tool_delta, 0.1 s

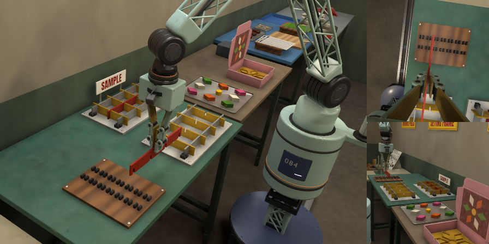R -11 676 945, -1 100 -1, -86 0 52, 5. Base. Camera 1635, 6 52 85, 99 -12 0

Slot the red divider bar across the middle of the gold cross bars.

R441507499500498500495 B500500500
